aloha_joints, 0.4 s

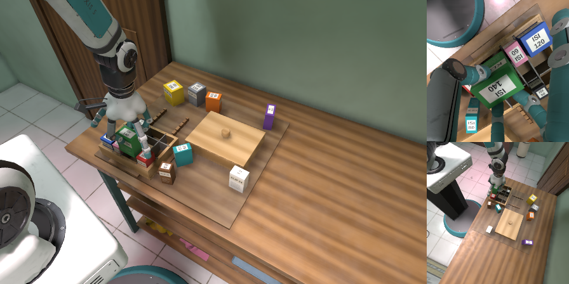R joints -31 21 132 16 29 4, 366 225 143, -8 11 -99, 97 22 -5, 41, tips 0 -28 146, 96 -31 142, 17 23 146, -17 22 146, -89 -29 145. Torso joints 752. Base. Camera 149 -304 685, 48 46 -75, 68 -73 -1
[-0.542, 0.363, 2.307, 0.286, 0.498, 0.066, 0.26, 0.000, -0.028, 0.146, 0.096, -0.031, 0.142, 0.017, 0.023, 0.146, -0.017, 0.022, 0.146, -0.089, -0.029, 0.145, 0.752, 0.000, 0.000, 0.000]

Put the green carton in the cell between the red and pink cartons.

[-0.519, 0.428, 2.285, 0.348, 0.486, -0.016, 0.16, 0.000, -0.020, 0.143, 0.096, -0.031, 0.142, 0.015, 0.016, 0.144, -0.015, 0.015, 0.144, -0.089, -0.029, 0.145, 0.752, 0.000, 0.000, 0.000]
